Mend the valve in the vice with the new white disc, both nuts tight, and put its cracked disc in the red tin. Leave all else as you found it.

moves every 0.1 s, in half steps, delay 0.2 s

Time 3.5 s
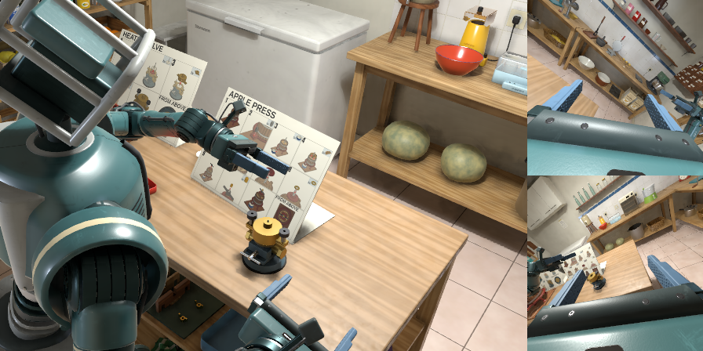C535 R530652388552518583579527445110e460706343 L517654479584516449459458419110e425675558

hold
L499520514511500512460
L497542529521502527460
L495552537526502536460
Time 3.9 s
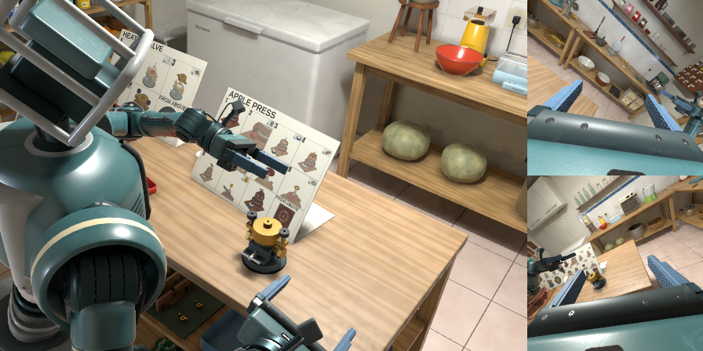C535 R530652388552518583579527445110e461706343 L517655479584517449459458419109e424673559

L495556541529502537460
L495556541529504539460
L493554542529504539460
L491554543529504539466
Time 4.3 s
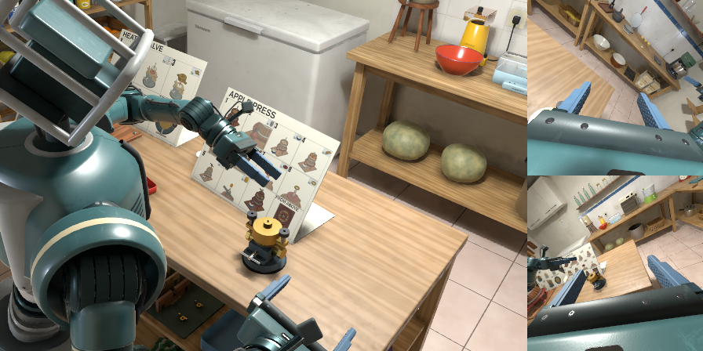C535 R530652388552518583579527445110e461706343 L516667488575549455469466411074e425662563

L488554542529504539500
L488554542529504539500
L489552544528504540500
L489550544528504540500
